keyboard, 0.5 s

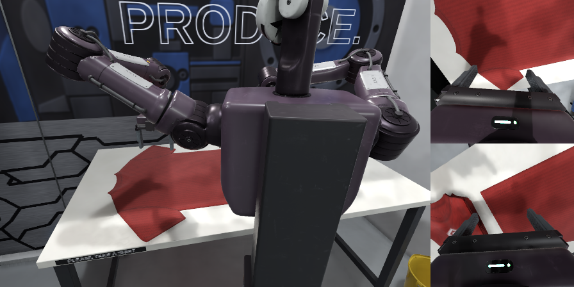R 182 407 836, 0 100 0, -99 0 12, 110. L -224 378 823, 0 100 0, 99 0 -12, 110. Base. Camera 1400, 0 41 91, 100 -1 0

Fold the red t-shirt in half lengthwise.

B -1 3 3.2
